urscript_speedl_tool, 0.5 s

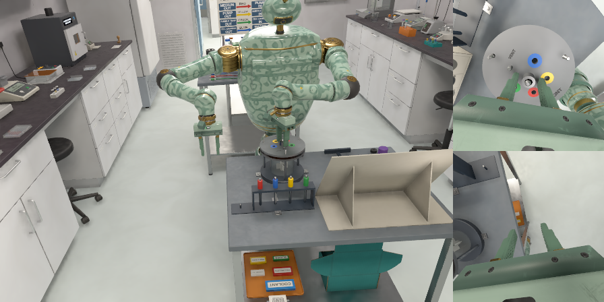R -110 676 1201, 1 98 -20, -100 0 -4, 50. L 185 664 1237, 0 100 0, -40 0 92, 40. Base. Camera 821, -3 49 87, 100 7 0

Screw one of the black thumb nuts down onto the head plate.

speedl(in_tool([0.000, 0.000, 0.000, 0.00, 0.00, 0.00]), a=5) # right
rq_move(139) # right
speedl(in_tool([-0.039, -0.023, -0.091, 0.00, 0.00, -0.16]), a=5) # left
rq_move(149) # left
set_base([0.000, 0.000, 0.000])
